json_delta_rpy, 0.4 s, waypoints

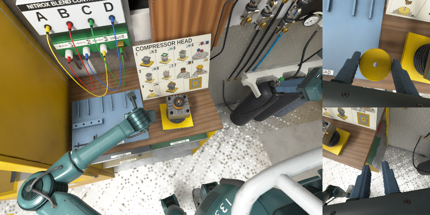R 388 -317 306, 50 27 -82, 47 -88 0, 20. L 475 178 131, 42 -4 -91, -10 -99 -1, 55. Base. Camera 190 168 807, 41 -11 -91, -26 -97 0

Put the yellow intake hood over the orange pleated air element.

{"right": {"position": {"x": -0.2, "y": -0.2, "z": -0.2}}, "left": {"position": {"x": 10.9, "y": -127.4, "z": 68.9}, "rotation": {"roll": -0.3, "pitch": -0.2, "yaw": -15.7}, "grip": 0.47}, "base": {"forward": -0.2, "left": 0.0, "turn_left": 0.0}}
